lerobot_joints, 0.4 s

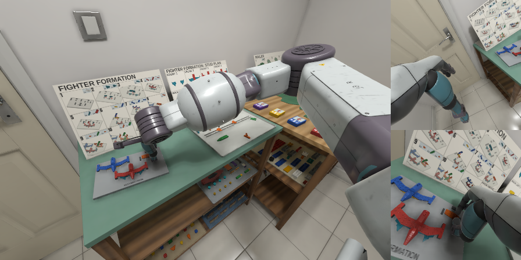R joints 137 47 -111 125 48 -77 96, 708 -141 10, 4 -2 -100, 98 -18 4, 2, tips 24 42 134, 27 73 135, 9 55 79. L joints 119 86 -53 137 83 -87 51, 541 345 244, 0 0 -100, -100 0 0, 119, tips 22 14 152, 30 -130 154, 6 -130 154. Torso joints 282. Base. Head -34 36. Camera 250 -49 447, 68 -45 -58, -55 -83 0
{"right_j1.pos": 136.9, "right_j2.pos": 47.4, "right_j3.pos": -111.0, "right_j4.pos": 124.5, "right_j5.pos": 48.2, "right_j6.pos": -76.9, "right_j7.pos": 96.4, "right_grip.pos": 2, "right_thumb_x.pos": 24.3, "right_thumb_y.pos": 41.9, "right_thumb_z.pos": 133.5, "right_index_x.pos": 26.7, "right_index_y.pos": 73.4, "right_index_z.pos": 135.2, "right_middle_x.pos": 8.9, "right_middle_y.pos": 55.5, "right_middle_z.pos": 78.9, "left_j1.pos": 119.1, "left_j2.pos": 85.7, "left_j3.pos": -53.4, "left_j4.pos": 137.4, "left_j5.pos": 82.6, "left_j6.pos": -87.3, "left_j7.pos": 50.9, "left_grip.pos": 100, "left_thumb_x.pos": 21.6, "left_thumb_y.pos": 13.6, "left_thumb_z.pos": 151.9, "left_index_x.pos": 29.9, "left_index_y.pos": -129.6, "left_index_z.pos": 153.6, "left_middle_x.pos": 5.8, "left_middle_y.pos": -130.1, "left_middle_z.pos": 154.5, "t1.pos": 281.7, "forward.pos": 0.0, "left.pos": 0.0, "turn_left.pos": 0.0, "pan.pos": -33.6, "tilt.pos": 35.7}

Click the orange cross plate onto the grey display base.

{"right_j1.pos": 136.8, "right_j2.pos": 47.2, "right_j3.pos": -111.0, "right_j4.pos": 124.4, "right_j5.pos": 48.2, "right_j6.pos": -77.0, "right_j7.pos": 96.5, "right_grip.pos": 0, "right_thumb_x.pos": 24.9, "right_thumb_y.pos": 45.7, "right_thumb_z.pos": 132.0, "right_index_x.pos": 26.9, "right_index_y.pos": 69.0, "right_index_z.pos": 133.3, "right_middle_x.pos": 8.9, "right_middle_y.pos": 54.7, "right_middle_z.pos": 79.6, "left_j1.pos": 119.1, "left_j2.pos": 85.7, "left_j3.pos": -53.4, "left_j4.pos": 137.4, "left_j5.pos": 82.7, "left_j6.pos": -87.3, "left_j7.pos": 50.9, "left_grip.pos": 100, "left_thumb_x.pos": 21.6, "left_thumb_y.pos": 13.6, "left_thumb_z.pos": 151.9, "left_index_x.pos": 29.9, "left_index_y.pos": -129.6, "left_index_z.pos": 153.6, "left_middle_x.pos": 5.8, "left_middle_y.pos": -130.1, "left_middle_z.pos": 154.5, "t1.pos": 281.6, "forward.pos": 0.0, "left.pos": 0.1, "turn_left.pos": 0.0, "pan.pos": -33.5, "tilt.pos": 35.7}
